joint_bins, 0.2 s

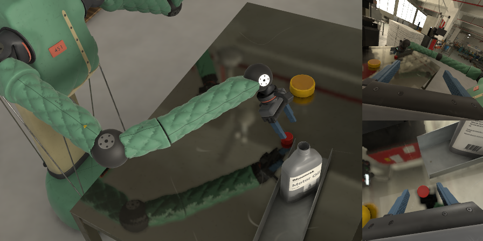R joints 80 11 -76 73 -130 82 58, 1000 96 932, 50 0 -86, 1 -100 1, 70. L joints 7 50 46 133 -61 76 -5, 475 451 1237, 54 -83 -13, -82 -55 17, 110. Torso joints 596. Camera 1382 -904 2141, -43 53 -73, 84 53 -12

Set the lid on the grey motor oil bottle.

126 128 127 128 126 126 129 152 128 128 128 128 128 128 128 255 128
